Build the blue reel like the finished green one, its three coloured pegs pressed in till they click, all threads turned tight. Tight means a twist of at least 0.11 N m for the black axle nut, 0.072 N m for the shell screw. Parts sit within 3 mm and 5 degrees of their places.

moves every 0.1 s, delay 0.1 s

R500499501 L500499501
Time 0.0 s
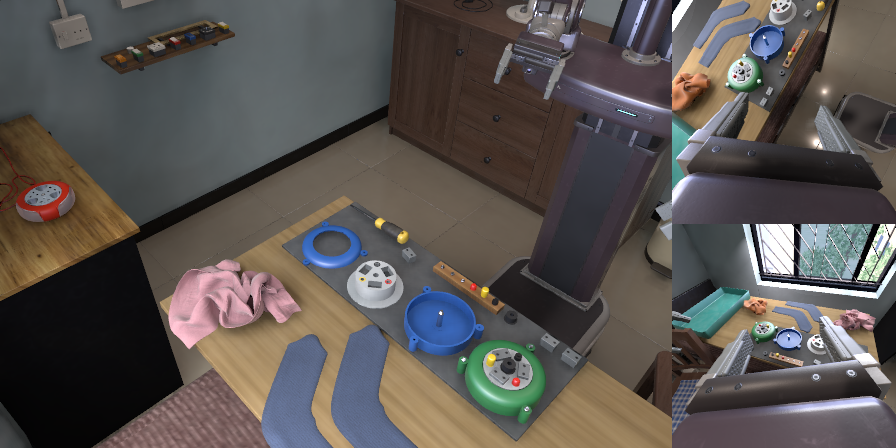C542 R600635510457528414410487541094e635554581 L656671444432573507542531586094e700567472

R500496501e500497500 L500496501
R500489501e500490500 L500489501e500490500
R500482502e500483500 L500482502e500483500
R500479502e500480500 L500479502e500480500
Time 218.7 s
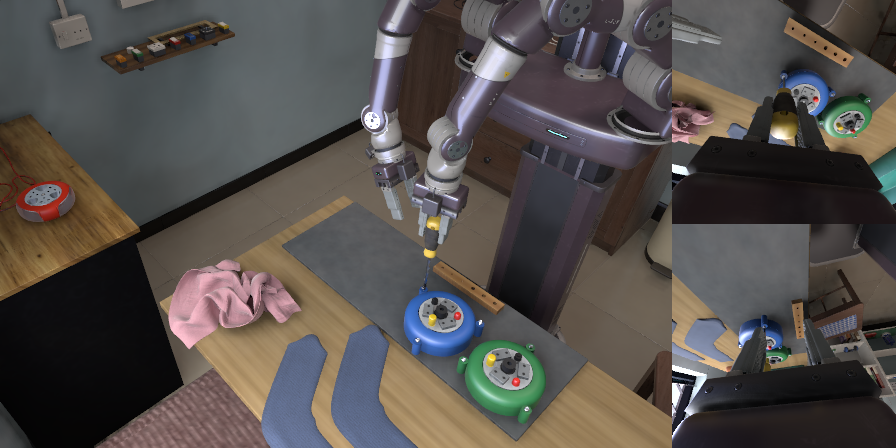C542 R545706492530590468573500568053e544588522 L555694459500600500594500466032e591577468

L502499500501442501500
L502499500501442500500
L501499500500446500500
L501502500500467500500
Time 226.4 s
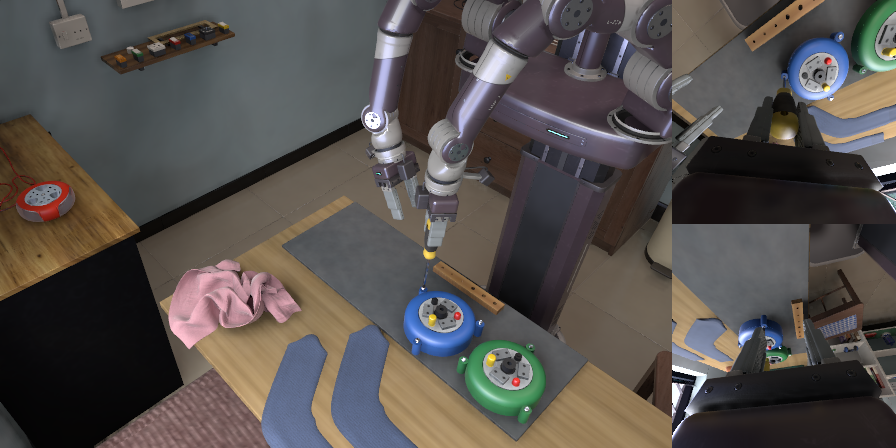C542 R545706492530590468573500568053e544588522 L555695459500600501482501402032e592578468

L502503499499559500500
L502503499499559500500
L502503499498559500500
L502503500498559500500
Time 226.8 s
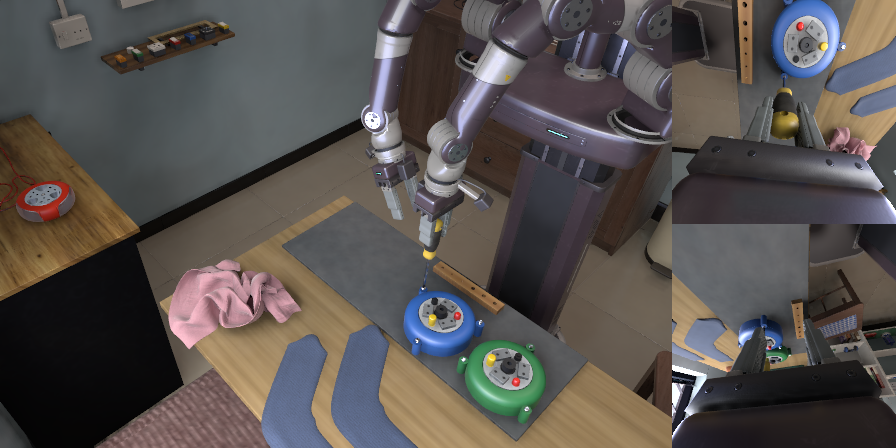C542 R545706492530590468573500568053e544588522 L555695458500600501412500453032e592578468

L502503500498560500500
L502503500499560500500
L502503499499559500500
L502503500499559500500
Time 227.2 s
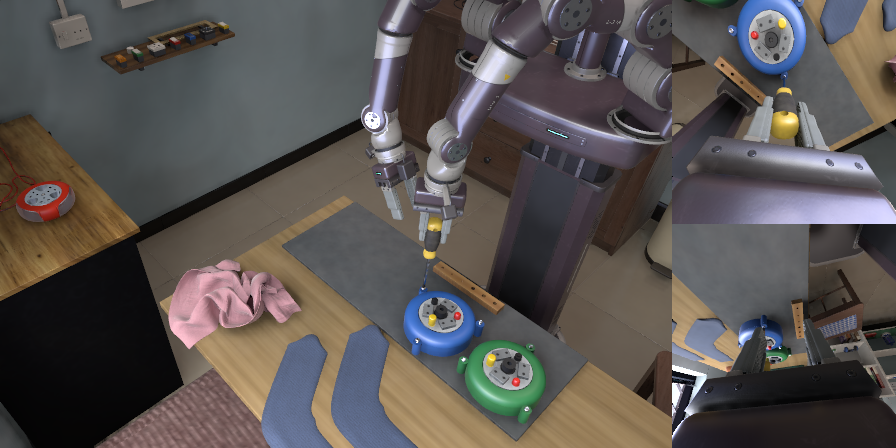C542 R545706492530590467573500568053e544588522 L555695458500600501408500539032e592579468

L502503500499555500500
L502500500499535500500
L502497500500509500500
L502496500500478500500
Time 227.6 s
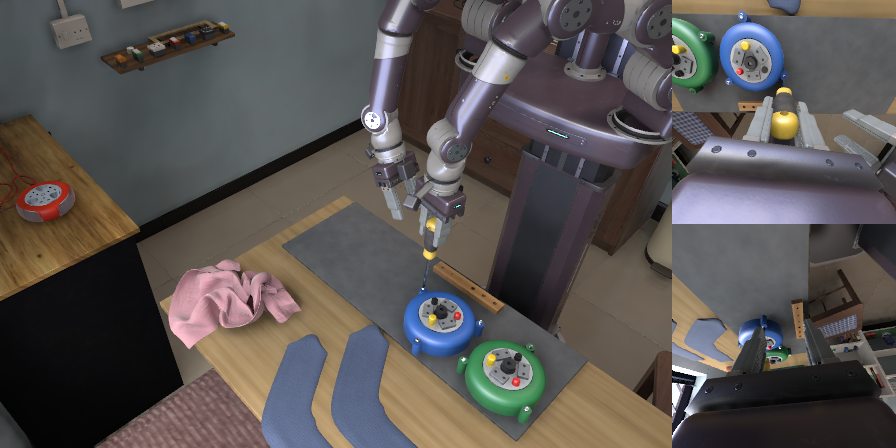C542 R545706492530590467573500568053e544588522 L555695458500600500448500585032e592578468

L501497500500453500500
L501499500500444500500
L502499500501443500500
L502499500501442501500
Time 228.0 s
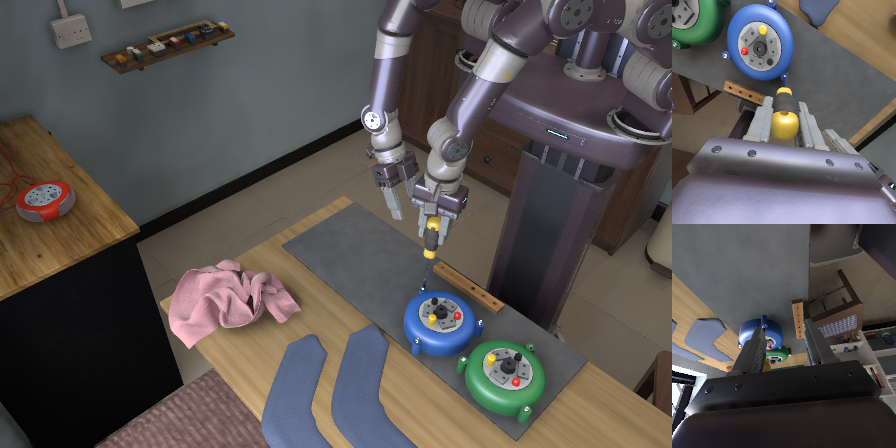C542 R545706492530590468573500568053e544588522 L555694458500600500406500533032e592578468

L501499500500442500500
L501499501501442500500
L501499501501442500500
L502499500501442500500
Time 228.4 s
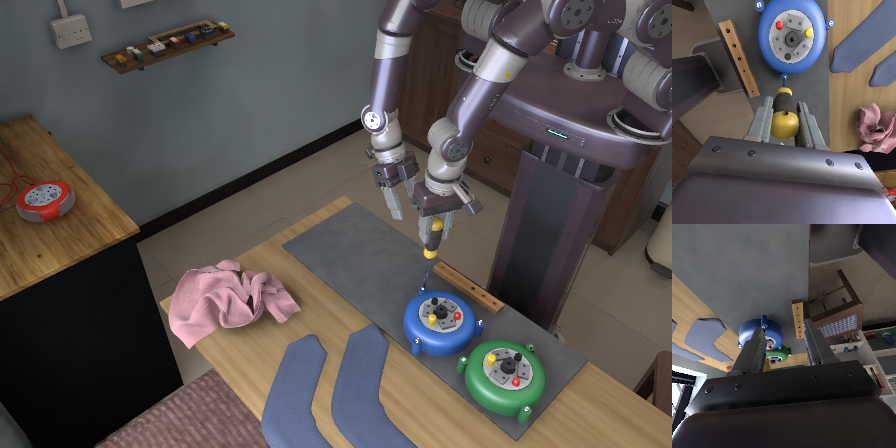C542 R545706492530590468573500568053e544588522 L555694458499600500415500447032e592578468

L501499500500442500500
L501499501500442500500
L501499501501442500500
L501499500501442501500
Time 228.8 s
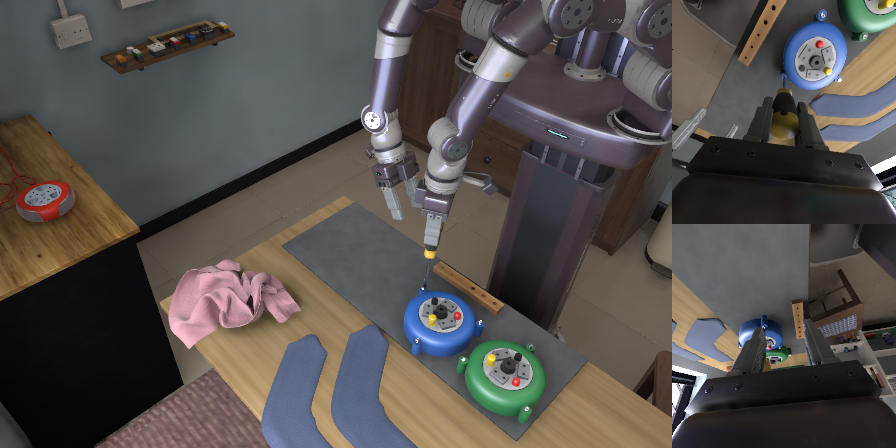C542 R545706492530590468573500568053e544588522 L555694459500600500477500403032e592578469

L501499500501442501500
L502499500501442500500
L501499500501442500500
L501499501501442500500
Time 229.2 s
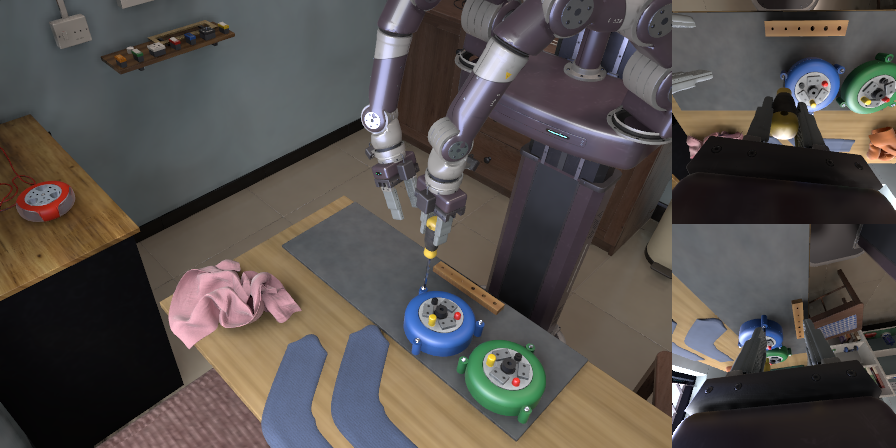C542 R545706492530590468573500568053e544588522 L555694458500600500570500429032e592578468

L501499501501443500500
L501499500500443501500
L501499500500442501500
L501499500501442500500
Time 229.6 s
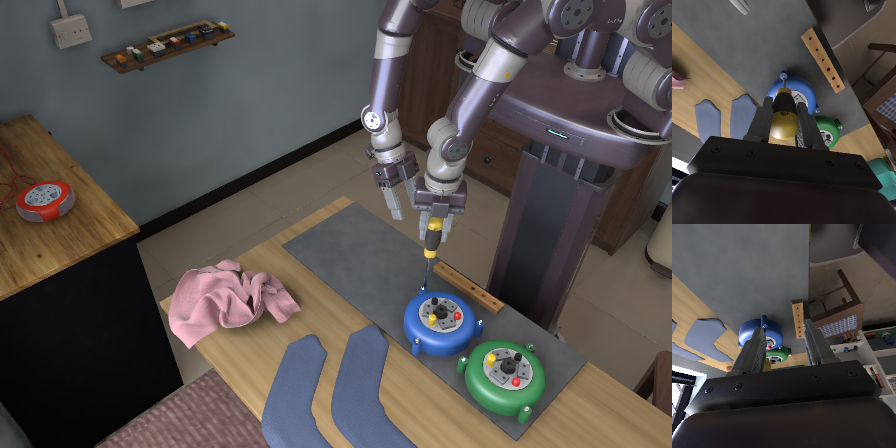C542 R545706492530590468573500568053e544588522 L555694459500600500600501510032e592578469

L501500500501446500500
L501502500500467500500
L501505500500489500500
L502504500500498500500
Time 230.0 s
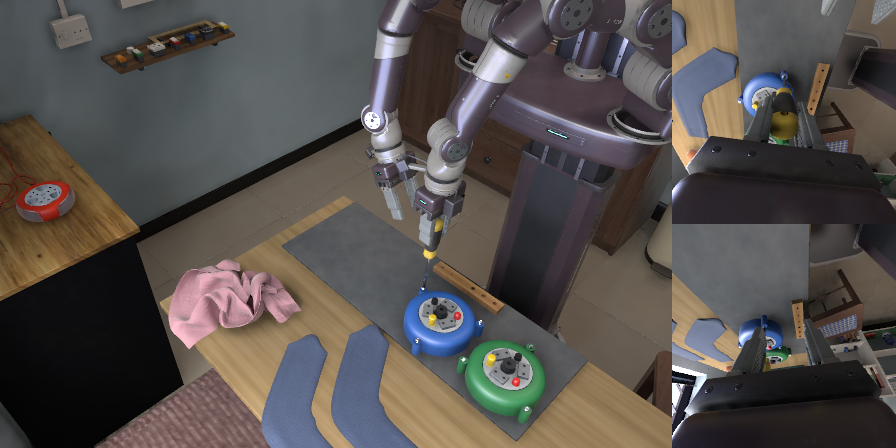C542 R545706492530590468573500568053e544588522 L555694458500600500575500566032e592578468

hold
hold
hold
L502504501500525500500
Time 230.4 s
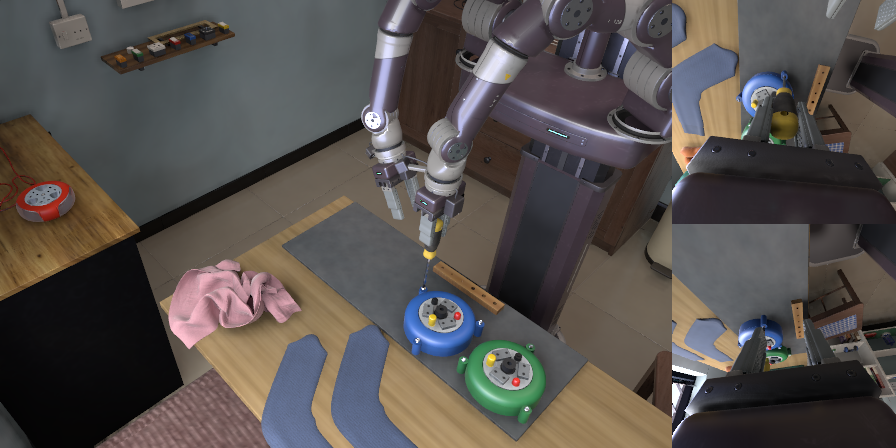C542 R545706492530590468573500568053e544588522 L555694458500600500574500567032e592578468

L502504501499550500500
L502503501499558500500
L502503500499559500500
L502503500499559500500
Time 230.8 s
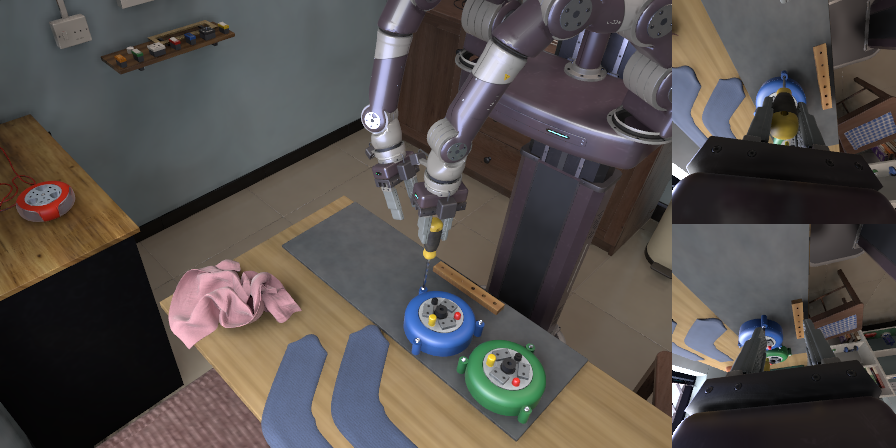C542 R545706492530590467573500568053e544588522 L555695459499600500599501515032e592579468

L502503500499559500500
L502503500499560499500
L502503500499559499500
L503503500499559500500
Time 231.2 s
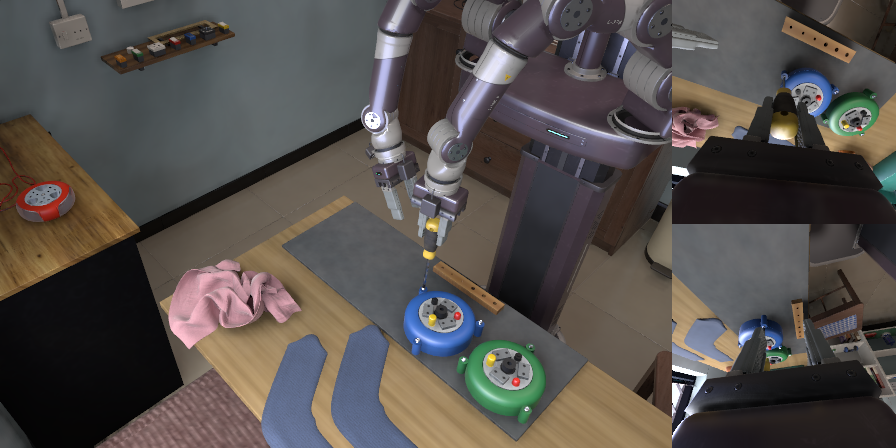C542 R545706492530590468573500568053e544588522 L555695459499600500565501424032e592579468

L503503500499559500500
L503503500499559500500
L502503499499559500500
L502503499498560500500
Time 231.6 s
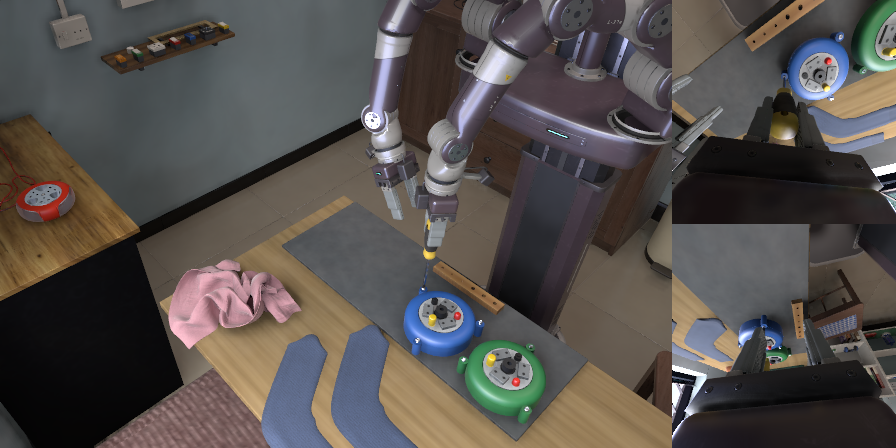C542 R545706492530590467573500568053e544588522 L555695459499600501482501402032e592579468

L502503500498560500500
L502503500498559500500
L502503500498559500500
L502503499498559500500
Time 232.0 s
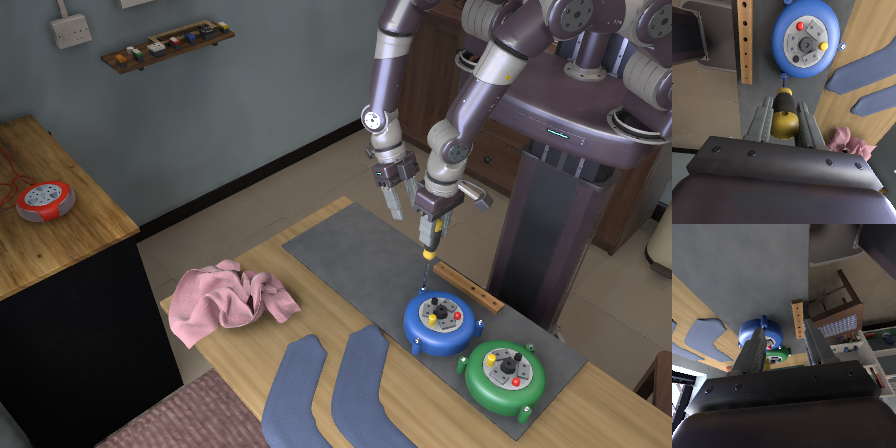C542 R545706492530590467573500568053e544588522 L555695459499600501412500453032e592579468

L501503499499559500500
L501503499499559500500
L502503500498559501500
L502503500498559501500
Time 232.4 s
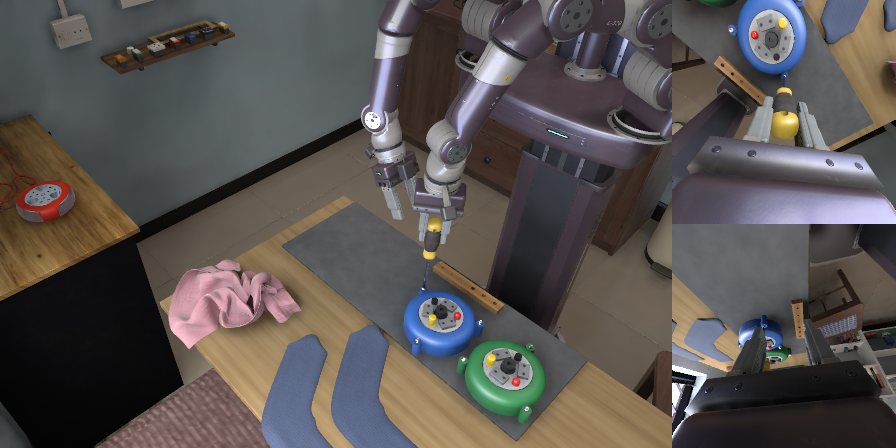C542 R545706492530590468573500568053e544588522 L555695458500600501408500539032e592579468

L501502500499556500500
L501500500499535500500
L502497500500508500500
L502496500500478500500
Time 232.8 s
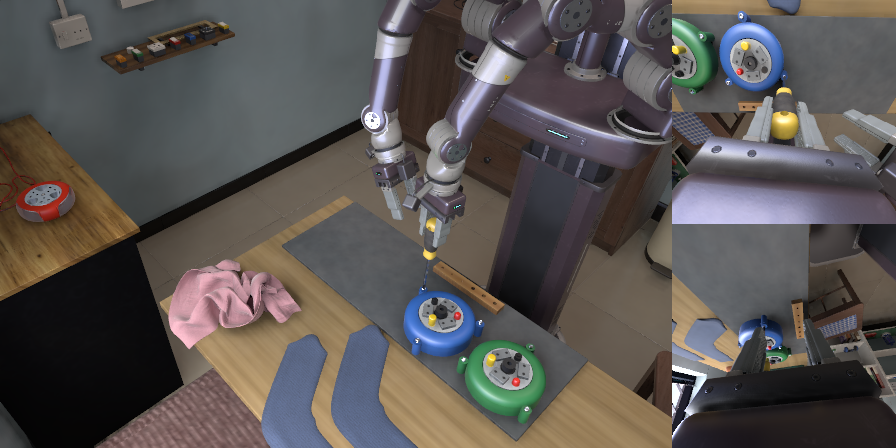C542 R545706492531590468573500568053e544588522 L555695459500600500448500586032e592579468

L502497500500454500500
L502499500500444501500
L501499500500442501500
L501499500501442500500
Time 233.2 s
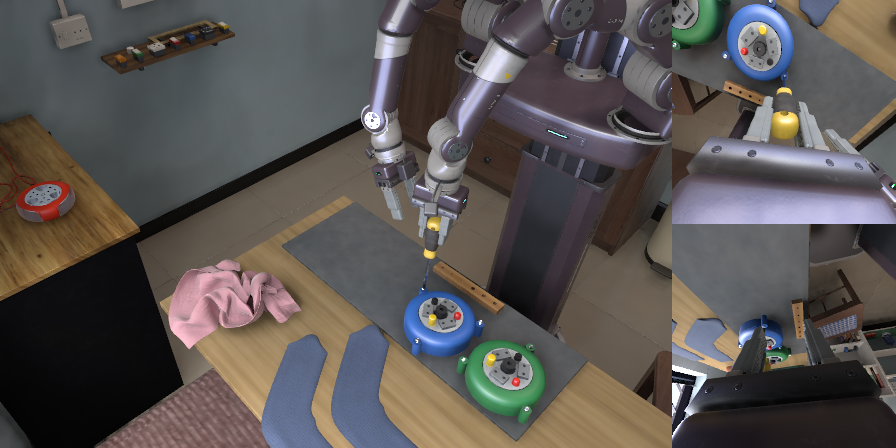C542 R545706492530590467573500568053e544588522 L555694458499600500405499533032e593578469

L501499500501443500500
L502499500501442500500
L502499501501442500500
L501499501501442500500
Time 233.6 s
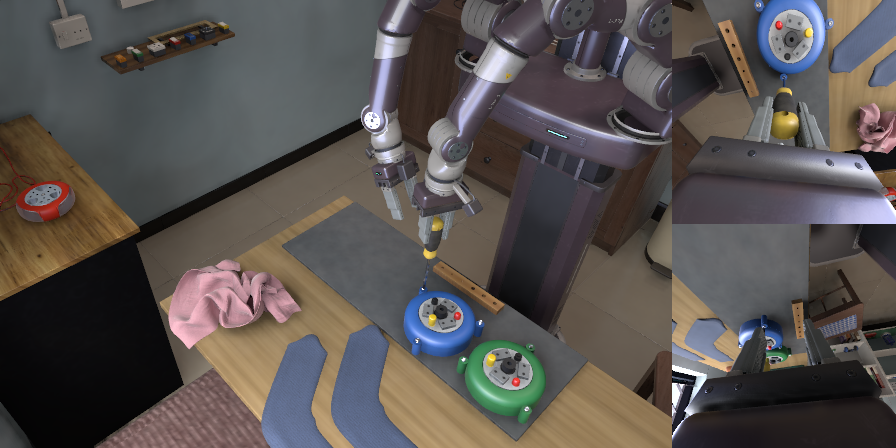C542 R545706492530590468573500568053e544588522 L555694458500600500415500447032e593578468

L501499501501442500500
L501499500501442500500
L501499500501442500500
L501499501500442500500
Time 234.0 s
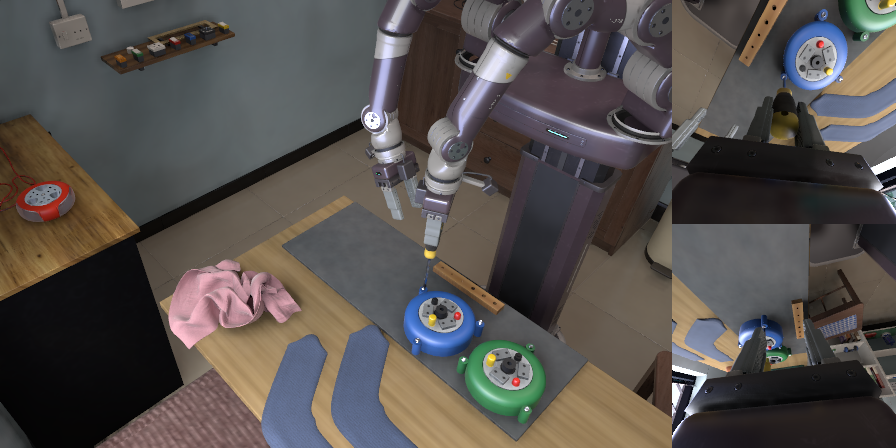C542 R545706492530590468573500568053e544588522 L555694458500600500488500401032e593578468

L502499501500442500500
L502499500501442501500
L501499500501442501500
L501499500501442500500
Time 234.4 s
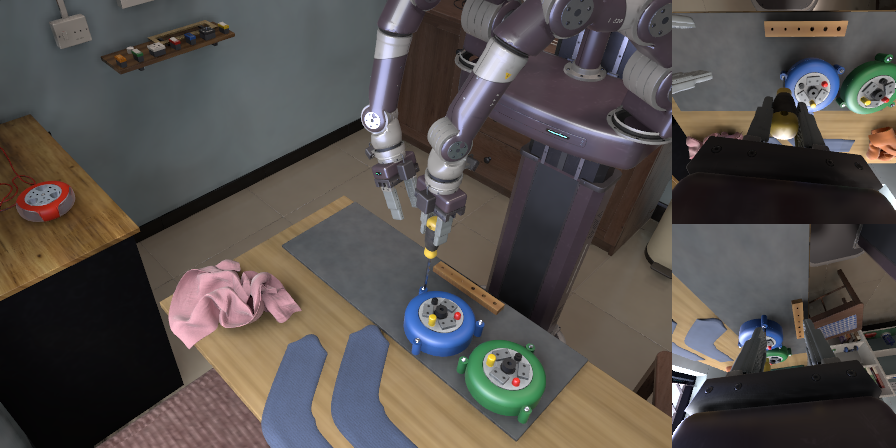C542 R545706492530590468573500568053e544588522 L555694459499600500570500429032e593578469

L501499500501443500500
L500499500501443500500
L501499501500442500500
L501499500500442500500
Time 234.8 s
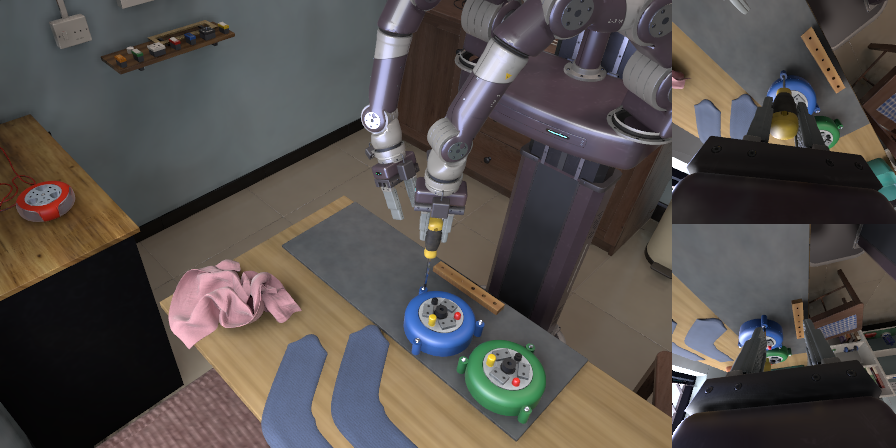C542 R545706492530590468573500568053e544588522 L555694459500600500600500510032e592578469

L501500500500446501500
L501502500500467501500
L501505500500489500500
L502504500500498500500
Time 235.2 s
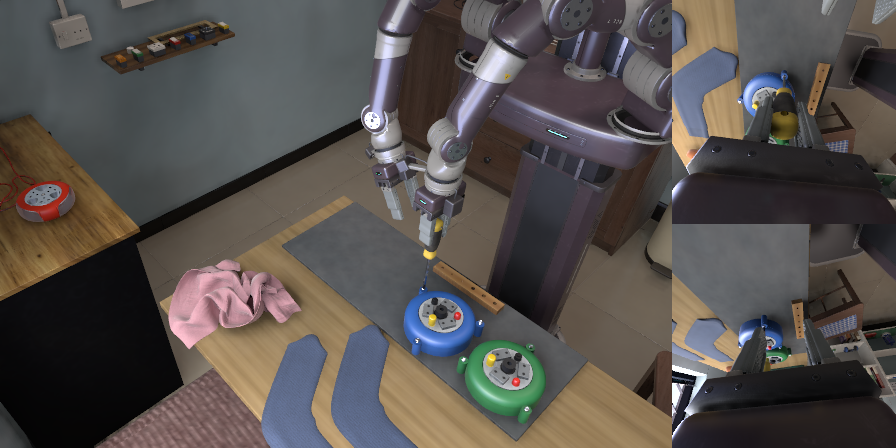C542 R545706492530590468573500568053e544588522 L555695459499600500575501566032e592578469

hold
hold
hold
L501503500500525500500
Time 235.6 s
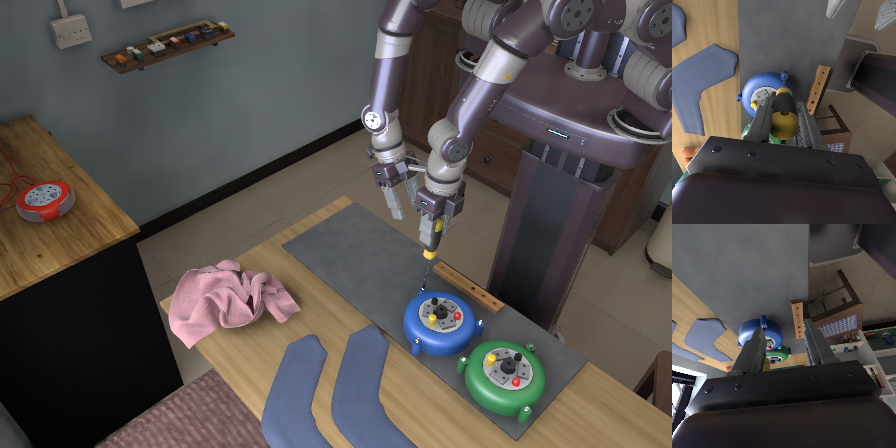C542 R545706492530590468573500568053e544588522 L555695459499600500574501567032e592579468

L502503501499550500500
L502503501499558500500
L502503500499559500500
L502503500499559499500
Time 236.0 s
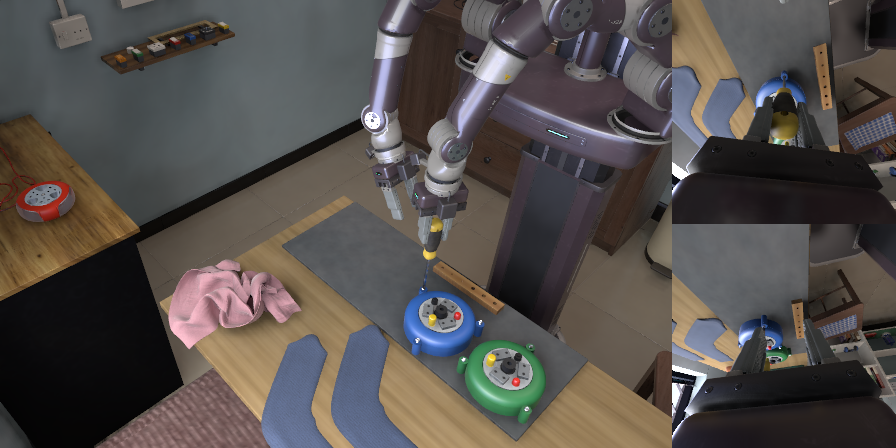C542 R545706492530590467573500568053e544588522 L555695459499600500600501504032e592579468

L502503500499559499500
L502503500499560499500
L503503500499559500500
L503503500499559500500
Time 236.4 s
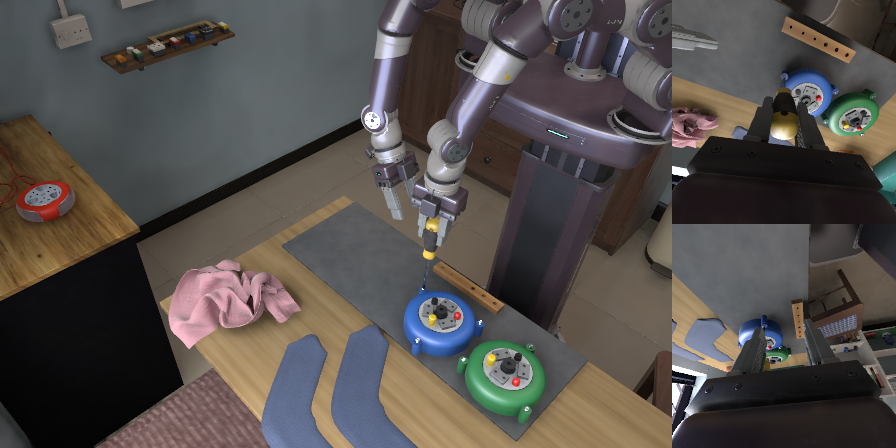C542 R545706492530590467573500568053e544588522 L555695459499600500565501424032e592579468

L502503500499559499500
L502503500499559499500
L502503500499560500500
L502503499499560500500
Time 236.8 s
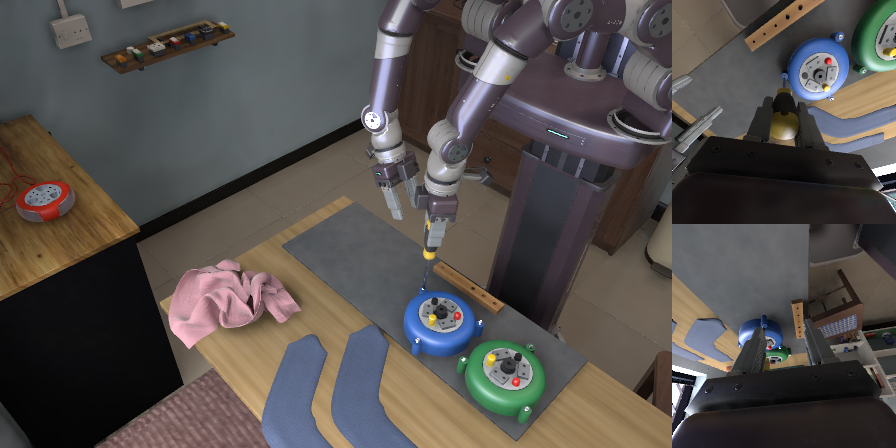C542 R545706492530590467573500568053e544588522 L555695459499600501482501402032e592579468

L502503499498559500500
L502503500498559500500
L502503500498559500500
L501503499498559500500
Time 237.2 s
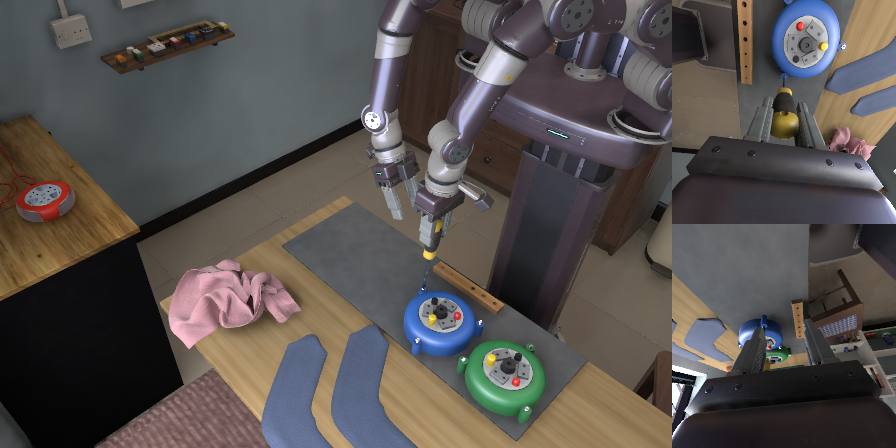C542 R545706492530590467573500568053e544588522 L555695459499600501412500453032e592579468

L501503499499559500500
L501503500499559500500
L502503500498560501500
L502503500499560501500
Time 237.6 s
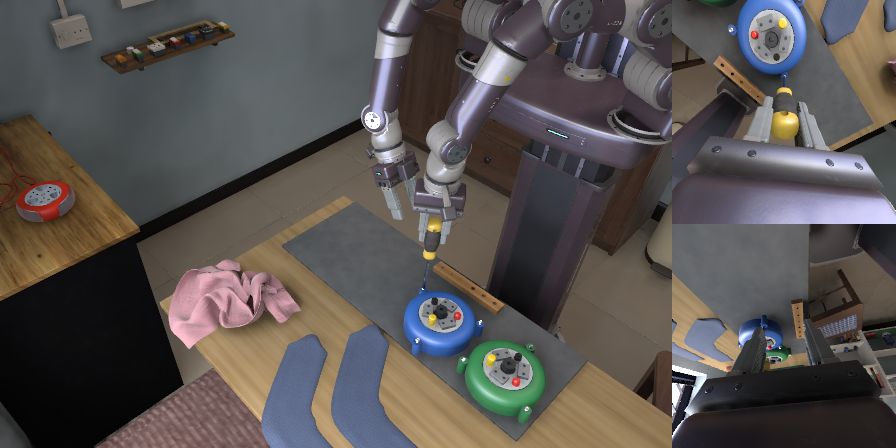C542 R545706492530590468573500568053e544588522 L555695459500600501408500539032e592579468

L501502500499555500500
L501500500499534500500
L502497500500508500500
L502496500500478501500
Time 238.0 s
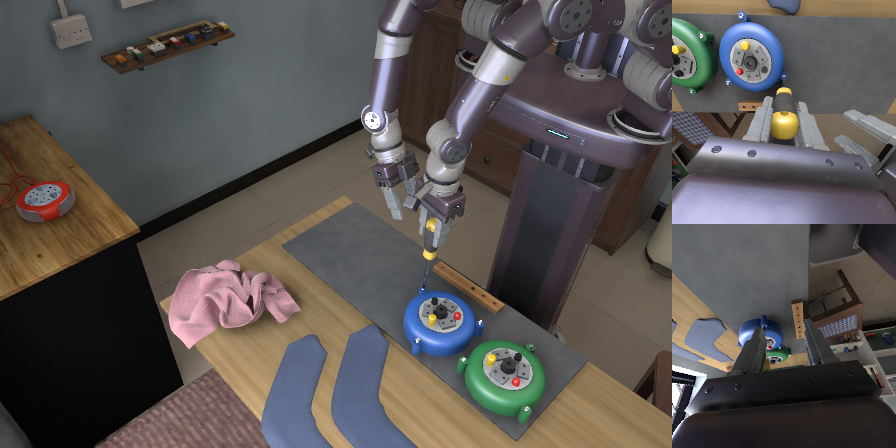C542 R545706492530590468573500568053e544588522 L555695459500600500448500585032e592579468

L502497500500454500500
L501498500500445500500
L501499500500443500500
L501499500501442500500
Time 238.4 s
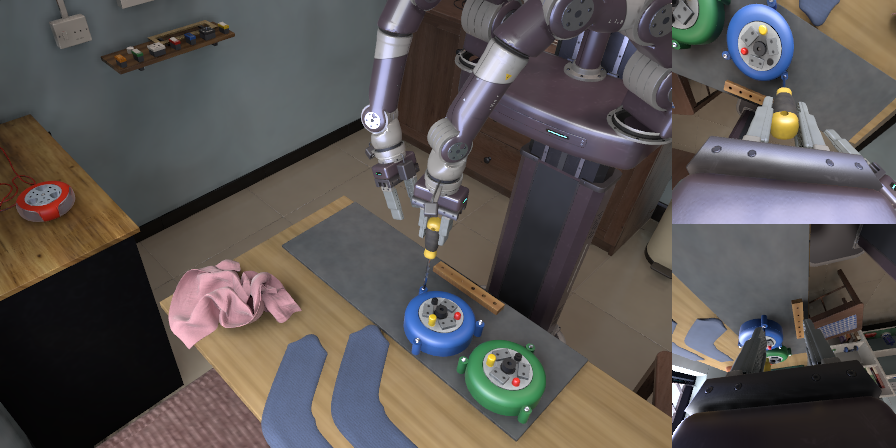C542 R545706492530590468573500568053e544588522 L555694458500600500406500533032e593578469

L501499500501442501500
L501499500501442500500
L502499501501442500500
L502499501500442500500
